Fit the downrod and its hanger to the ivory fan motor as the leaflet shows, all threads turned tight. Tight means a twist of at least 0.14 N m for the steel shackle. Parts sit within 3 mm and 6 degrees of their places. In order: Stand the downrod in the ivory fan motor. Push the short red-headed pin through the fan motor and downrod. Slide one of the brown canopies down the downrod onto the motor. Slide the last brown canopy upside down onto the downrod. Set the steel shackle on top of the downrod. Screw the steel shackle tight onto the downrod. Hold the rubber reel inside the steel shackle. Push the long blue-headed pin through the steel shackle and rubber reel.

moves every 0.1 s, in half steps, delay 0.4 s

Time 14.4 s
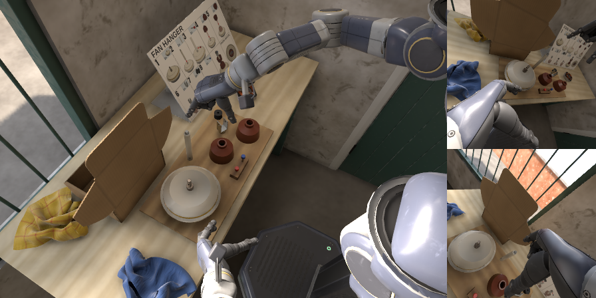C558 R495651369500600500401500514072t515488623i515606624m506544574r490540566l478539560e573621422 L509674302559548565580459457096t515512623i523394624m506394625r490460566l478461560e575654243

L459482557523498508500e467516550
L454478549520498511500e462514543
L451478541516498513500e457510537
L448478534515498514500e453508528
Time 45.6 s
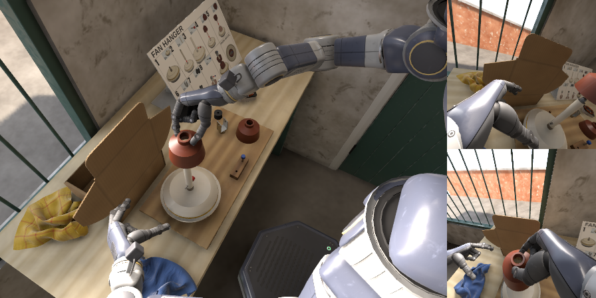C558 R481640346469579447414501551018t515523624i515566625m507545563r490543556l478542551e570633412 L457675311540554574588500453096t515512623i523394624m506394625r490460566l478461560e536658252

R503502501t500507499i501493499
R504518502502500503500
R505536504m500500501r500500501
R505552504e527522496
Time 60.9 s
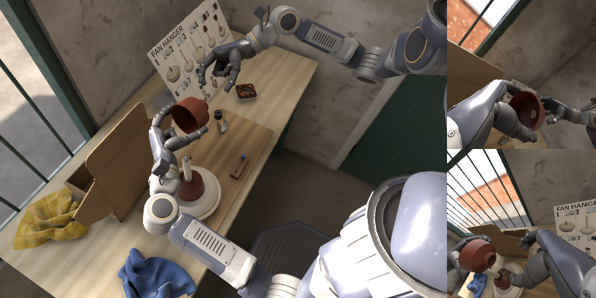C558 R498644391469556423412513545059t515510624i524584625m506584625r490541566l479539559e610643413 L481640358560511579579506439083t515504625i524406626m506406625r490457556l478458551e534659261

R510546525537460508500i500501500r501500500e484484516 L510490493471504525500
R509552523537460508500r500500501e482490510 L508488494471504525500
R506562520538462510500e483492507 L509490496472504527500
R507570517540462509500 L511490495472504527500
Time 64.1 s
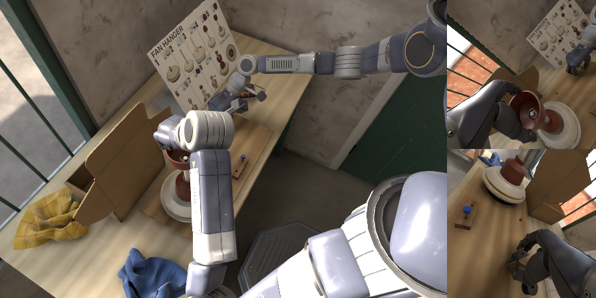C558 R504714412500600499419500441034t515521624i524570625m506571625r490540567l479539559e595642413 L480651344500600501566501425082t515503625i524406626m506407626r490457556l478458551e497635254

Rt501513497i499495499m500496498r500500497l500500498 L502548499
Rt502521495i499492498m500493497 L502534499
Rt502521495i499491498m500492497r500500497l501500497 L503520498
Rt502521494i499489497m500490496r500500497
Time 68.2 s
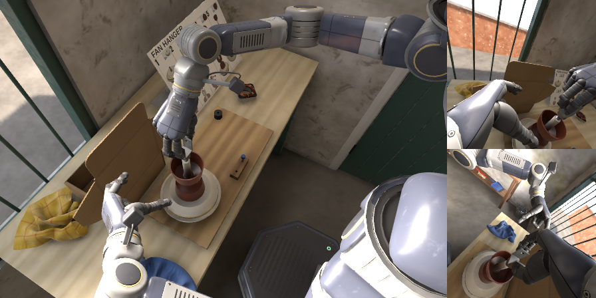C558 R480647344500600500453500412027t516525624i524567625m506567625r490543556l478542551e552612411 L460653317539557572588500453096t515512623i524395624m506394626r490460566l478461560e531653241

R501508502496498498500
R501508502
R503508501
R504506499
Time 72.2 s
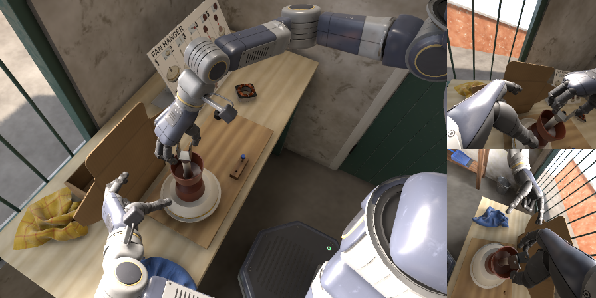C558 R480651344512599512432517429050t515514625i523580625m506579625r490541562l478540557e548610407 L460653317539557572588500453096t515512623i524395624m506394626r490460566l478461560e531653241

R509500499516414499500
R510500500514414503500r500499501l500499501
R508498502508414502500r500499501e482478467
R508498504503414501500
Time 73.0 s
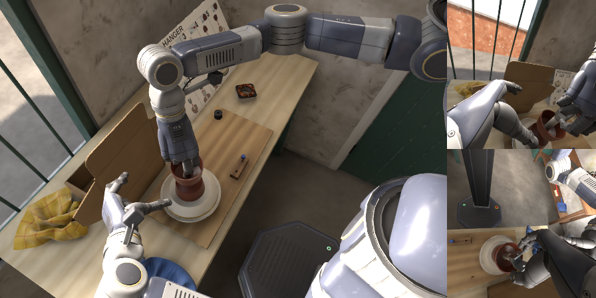C558 R480651343485594531542534416050t515514625i523580625m506579625r490540566l478539560e536602392 L460653317539557572588500453096t515512623i524395624m506394626r490460566l478461560e531653241

R503498505500426500500
R503498505500440500500
R502498503500464500500
hold
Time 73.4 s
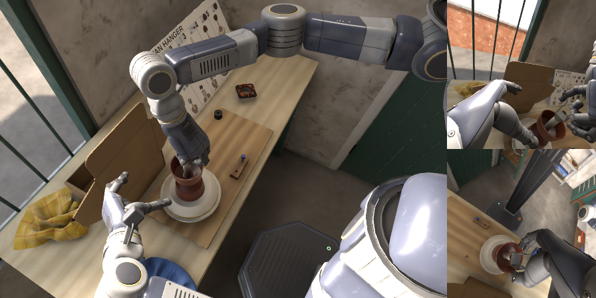C558 R481651344469594515584534458050t515514625i523580625m506579625r490540566l478539560e534599387 L460653317539557572588500453096t515512623i524395624m506394626r490460566l478461560e531653241

R504498502
hold
Rt500504500i500496500m500496500
Rt500505500i500495500m500495500
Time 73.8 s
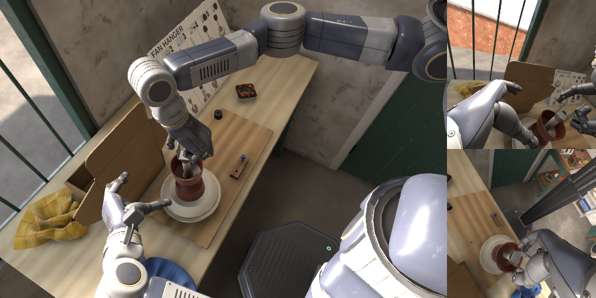C558 R480651344466594503594534492050t515514625i523580625m506579625r490540566l478539560e533597385 L460653317539557572588500453096t515512623i524395624m506394626r490460566l478461560e530653241

Rt500505500i500495500m500495500
Rt500505500i500495500m500495500
Rt500504500i500495500m500495500
Rt500504500i500495500m500495500
Rt500504500i500495500m500495500
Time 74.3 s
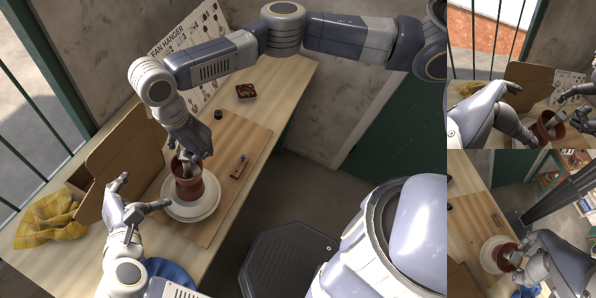C558 R481651344466594503594534492044t515517625i523577626m506576625r490540566l478539560e533597385 L460653317539557572588500453096t515512623i524395624m506394626r490460566l478461560e530653241

Rt499500500i500494500m500500499
Rt500505499i500498499m500498499
Rt501514497i499495498m500495498r500500498l501501498
Rt502522494i499492497m500491497r500500497
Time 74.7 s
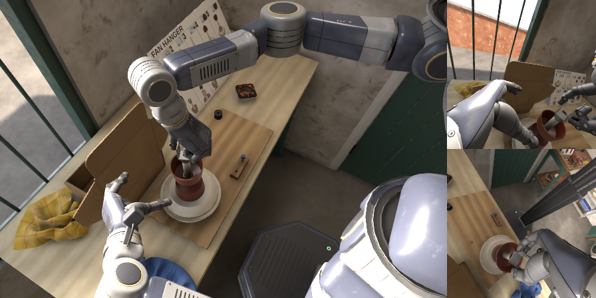C558 R481651344466594503594534492034t515522625i523571626m506570625r490540566l478539560e533597385 L460653317539557572588500453096t515512623i524395624m506394626r490460566l478461560e530653241

Rt502522494i499490498m499490497r500500497l501501497
R503500501500504500500i499489498m499489497r500500497
R503500498500524500500r500500497l500500498
R502500496499550503500i499489497r500500497l500500498
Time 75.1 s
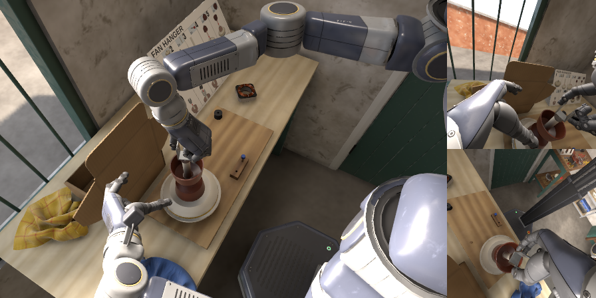C558 R481651344466594503594534492032t515523624i524569625m506569625r490540566l479539559e533597385 L460653317539557572588500453096t515512623i524395624m506394626r490460566l478461560e530653241

R501500497499578503500r500500497l500500498e506508515
R499500496500598500500
R499500496500606500500r500501497l500501498
R498500497501608502500e513512530
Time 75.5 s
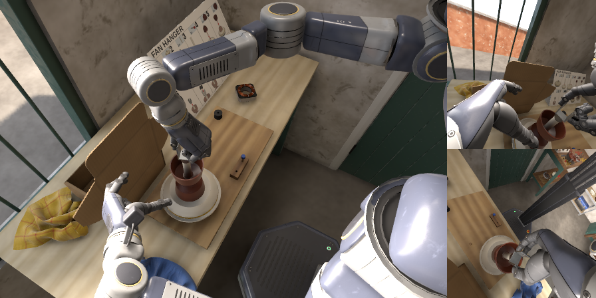C558 R481651344467594508592534480029t515524624i524569625m506569625r490540561l479540556e533598385 L460653317539557572588500453096t515512623i524395624m506394626r490460566l478461560e530653241

R496500498501608502500
R496500498501608502500r500501499l500501498
R496500501501608502500e517510532
R497500502501608502500
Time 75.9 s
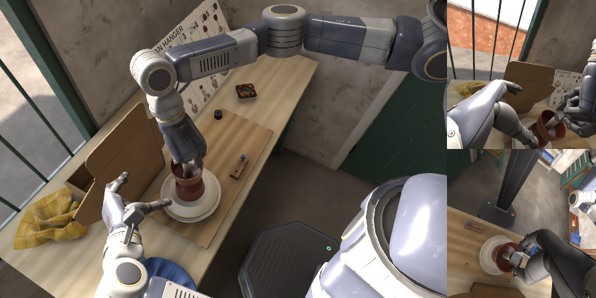C558 R480651344478594526562533429029t515524624i524568625m506569625r490540559l478540554e535600389 L460653317539557572588500453096t515512623i524395624m506394626r490460566l478461560e530653241

R498500504501608502500r500501499
R498500504500608500500e513500522
R496500505502608499500
R497500507502608499500
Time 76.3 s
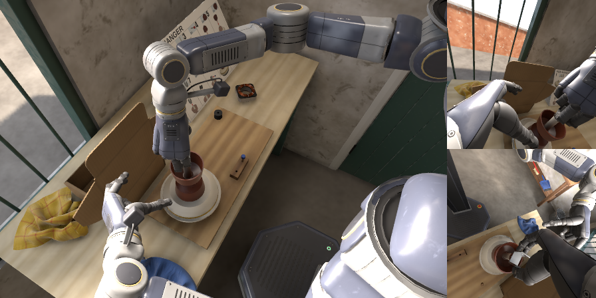C558 R480652343504594534491534406029t515524624i524568625m506569625r490542557l478542551e538603396 L460653317539557572588500453096t515512623i524395624m506394626r490460566l478461560e531653241

R500500507500610500500e499492503
R503500508500610500500
R503500508500608500500
R505502507499604498500e489500481
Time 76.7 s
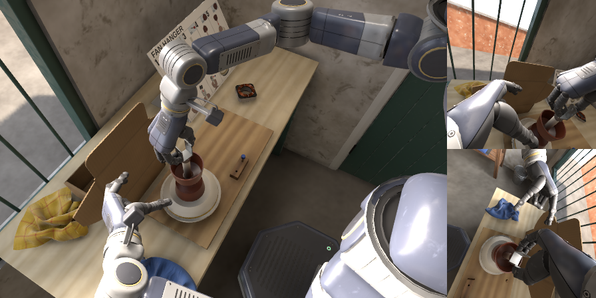C558 R479652344529594518420534451029t515524624i524568625m506569625r490542556l478542551e541603401 L460653317539557572588500453096t515512623i524395624m506394626r490460566l478461560e531653241

R506500505499588498500e489498481
R505500504501566497500e489498481
R504500502501536497500
R503500501500512500500
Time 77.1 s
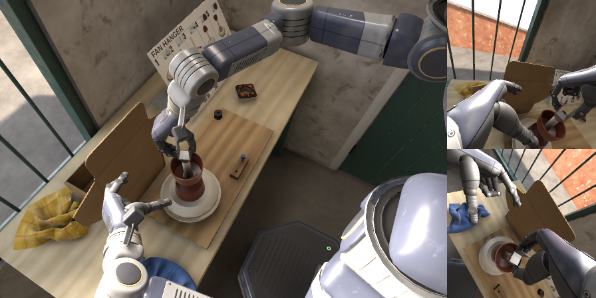C558 R479652344532594491409534525029t515524624i524568625m506569625r490542556l478542551e540603400 L460653317539557572588500453096t515512623i524395624m506394626r490460566l478461560e531653241

hold
hold
Rt502516496i499492498m500492497
Rt501505499i500497499m500497499
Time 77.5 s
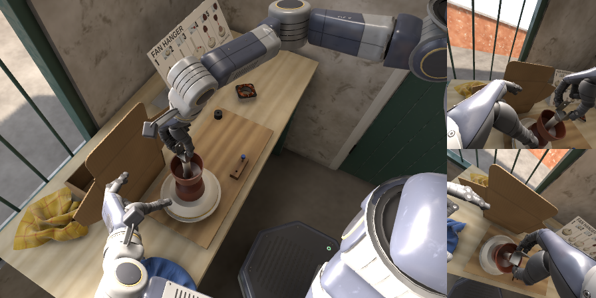C558 R479652344527594479426534558029t515524624i524568625m506569625r490542556l478542551e539602397 L460653317539557572588500453096t515512623i524395624m506394626r490460566l478461560e531653241

R503500501499498498500t500499500i500501500m500501500
R503500501499496498500t500498500i500502500m500502500
R504498499500490500500t500498500i500504500m500504500
R504498499500482500500t500497500i500504500m500505500
R502500499500460500500t500493500i500508500m500508500r500500503l501498502
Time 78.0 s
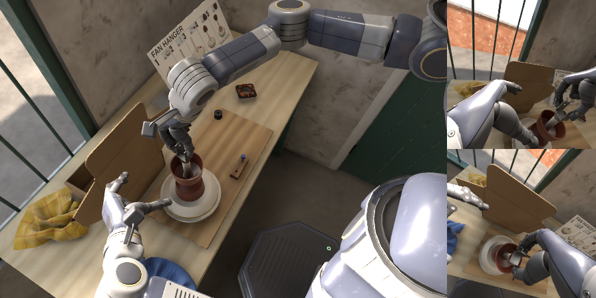C558 R479652344526594479426534559031t515523624i524569625m506569625r490542556l478542551e539602397 L460653317539557572588500453096t515512623i524395624m506394626r490460566l478461560e531653241

R501500497500438500500r500499504l501497503
R502498496500414500500i500505500r500500505l500499504e510498518
R503498493500396500500m500502500r500500504l500499503
R505498494498388501500r499500504e505498511
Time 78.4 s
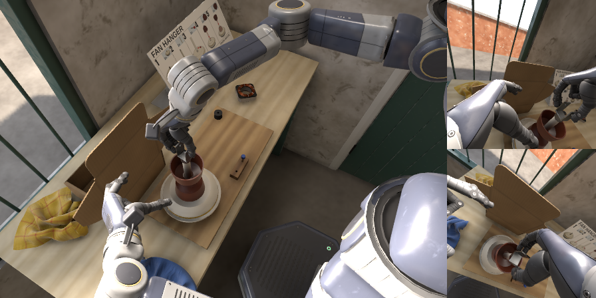C558 R479652344530594484418534545041t515518624i524574625m506575625r490542557l478541551e540603398 L460653317539557572588500453096t515512623i524395624m506394626r490460566l478461560e531653241

R507498493498386501500l500500502
R507498495500386500500r500500502
R509498496500386500500l501500502
R510500498500386500500r500499501l501500502e489498481
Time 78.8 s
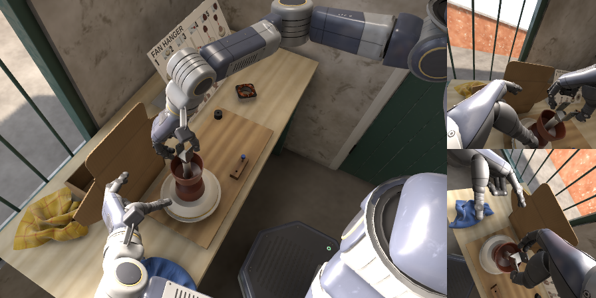C558 R479652343534594508409535478050t515514624i524579625m506579625r490542562l478539556e541602401 L460653317539557572588500453096t515512623i524395624m506394626r490460566l478461560e530653241

R512500499500384500500r500499501e486492476
R510498500498384501500l500500502e481490469
R511498502498386501500r500499501
R511498505500386500500
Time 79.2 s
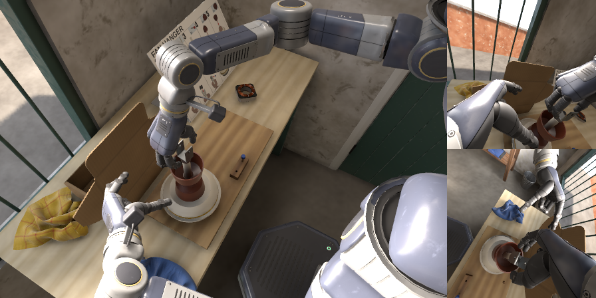C558 R480652343519594529449535421050t515514624i524579625m506579625r490542564l479539558e540603400 L460653317539557572588500453096t515512623i524395624m506394626r490460566l478461560e530653241

R509498506500390500500
R508498504498408501500e486486473
R507498503500432500500e492484481
R505500504501464502500
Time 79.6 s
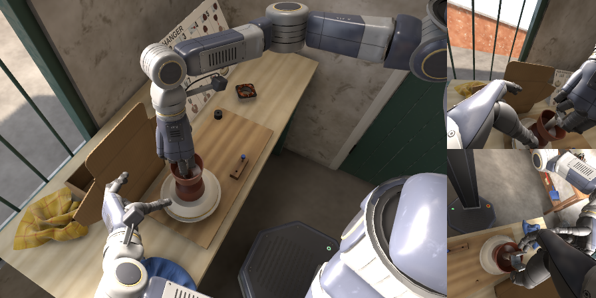C558 R480652343490594533527534410050t515514624i524579625m506579625r490540566l479539560e537602394 L460653317539557572588500453096t515512623i524395624m506394626r490460566l478461560e531653241

hold
R502500503500500500500
R503498501
R503498501500500500500t500504500i500496500m500496500
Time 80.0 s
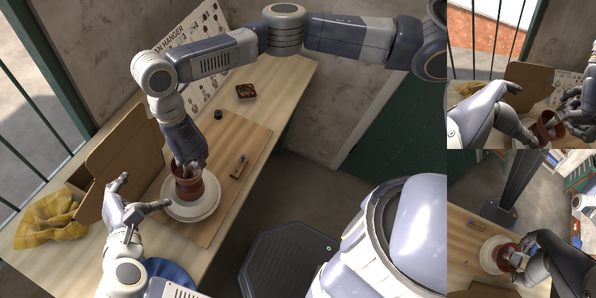C558 R481652344473594521575534443050t515514624i524579625m506579625r490540566l478539560e534599388 L460653317539557572588500453096t515512623i524395624m506394626r490460566l478461560e531653241

R503498501t500505500i500495500
Rt500505500i500495500m500496500
Rt500504500i500495500m500496500
Rt500504500i500495500m500496500
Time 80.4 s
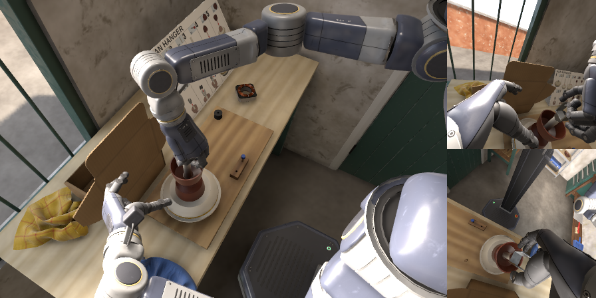C558 R480652344473594521575534443049t515515624i524578625m506579625r490540566l478539560e534599388 L460653317539557572588500453096t515512623i524395624m506394626r490460566l478461560e531653241

Rt500504500i500496500m500496500
Rt500504500i500496500m500496500
Rt500504500i500498500m500496500
Rt500499500i500501500m500496500
